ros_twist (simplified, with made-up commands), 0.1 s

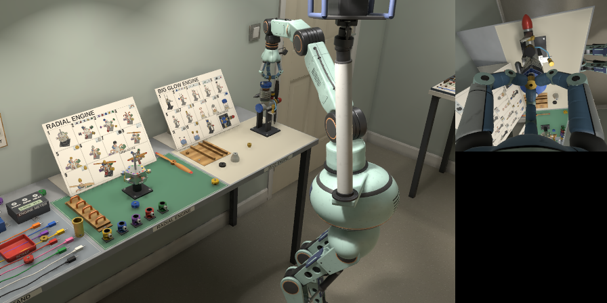R 446 -434 1073, 1 -1 -100, -54 84 -1, 14, tips 0 -15 132, 13 8 132, -13 7 132. Base. Camera -341 1642 1871, 38 -79 -48, -90 -44 2

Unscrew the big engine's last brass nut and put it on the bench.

twist: {linear: {x: 0.000, y: 0.000, z: 0.030}, angular: {x: 0.00, y: 0.00, z: 0.00}}
gripper: {position: 0.012}
thumb: {thumb_x: 0.000, thumb_y: 0.000, thumb_z: 0.000}
index: {index_x: 0.000, index_y: 0.000, index_z: 0.000}
middle: {middle_x: 0.000, middle_y: 0.000, middle_z: 0.000}
cmd_vel: {linear: {x: 0.000, y: 0.000}, angular: {z: 0.00}}
